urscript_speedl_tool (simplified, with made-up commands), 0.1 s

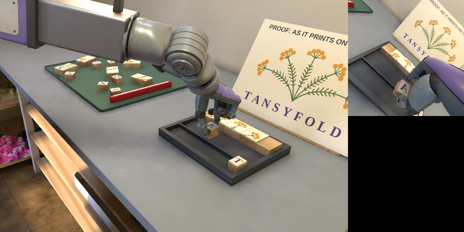R 91 363 653, -1 100 1, 70 0 71, 9, tips 16 27 122, 15 69 123, 7 33 70, -8 29 64, -17 31 57. Base. Camera 443, 1 46 89, 100 -2 0

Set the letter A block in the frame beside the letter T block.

speedl(in_tool([-0.123, -0.008, 0.032, 0.03, 0.03, 0.19]), a=5)
rq_move(255)
set_thumb([0.000, 0.000, 0.000])
set_index([0.000, 0.000, 0.000])
set_middle([0.000, 0.000, 0.000])
set_ring([0.000, 0.000, 0.000])
set_little([0.000, 0.000, 0.000])
set_base([0.000, 0.000, 0.00])
